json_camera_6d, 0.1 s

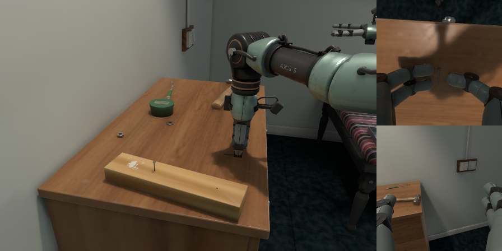R 561 -358 1055, -90 -14 42, 44 -40 80, 126, tips 0 -75 146, 12 74 147, -12 74 147. L 120 59 661, -1 90 44, -22 43 -88, 18, tips 0 19 130, 12 -16 131, -12 -16 131. Camera 1311, 1 -90 -44
{"right": {"position": [0.561, -0.358, 1.055], "rotation": [-0.053, -0.907, -0.419, 0.441, -0.398, 0.805], "gripper": 0.126, "thumb": [0.000, -0.075, 0.146], "index": [0.012, 0.074, 0.147], "middle": [-0.012, 0.074, 0.147]}, "left": {"position": [0.120, 0.059, 0.661], "rotation": [0.974, 0.108, -0.197, -0.224, 0.425, -0.877], "gripper": 0.018, "thumb": [0.000, 0.019, 0.130], "index": [0.012, -0.016, 0.131], "middle": [-0.012, -0.016, 0.131]}}

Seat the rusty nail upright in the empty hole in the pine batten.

{"right": {"position": [0.561, -0.357, 1.055], "rotation": [-0.053, -0.906, -0.419, 0.441, -0.398, 0.805], "gripper": 0.126, "thumb": [0.000, -0.075, 0.146], "index": [0.012, 0.074, 0.147], "middle": [-0.012, 0.074, 0.147]}, "left": {"position": [0.117, 0.063, 0.664], "rotation": [0.975, 0.108, -0.196, -0.224, 0.426, -0.877], "gripper": 0.015, "thumb": [0.000, 0.018, 0.128], "index": [0.012, -0.014, 0.130], "middle": [-0.012, -0.014, 0.130]}}
